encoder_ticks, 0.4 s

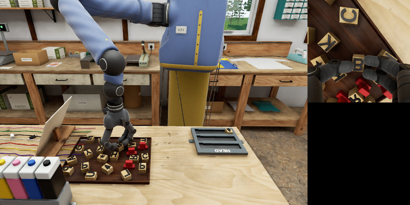R joints 101 33 -125 99 -61 5 5, 771 -217 29, -1 -1 -100, -86 51 0, 18, tips 0 -22 159, 15 19 160, -15 19 160. Torso joints 722. Base. Camera 1360 93 554, -87 -23 -44, -25 97 0
3199,2425,624,3176,1359,2101,2102,18,0,-22,159,15,19,160,-15,19,160,722,0,0,2048

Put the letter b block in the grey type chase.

3221,2432,635,3190,1338,2115,2108,4,0,-15,156,15,14,157,-15,14,158,722,0,0,2048
